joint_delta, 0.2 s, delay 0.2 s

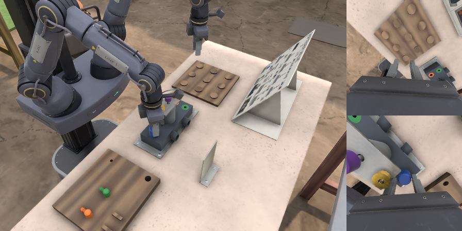R joints -42 44 -38 85 6 63 139, 509 -92 84, 0 0 -100, 77 -64 0, 41. L joints -6 16 -7 88 -19 76 -131, 459 286 175, 0 0 -100, 72 -70 0, 31. Torso joints 436. Base. Camera 890 -570 806, -36 57 -73, 84 54 1

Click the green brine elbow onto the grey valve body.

R518466512482463544398500 B500500500
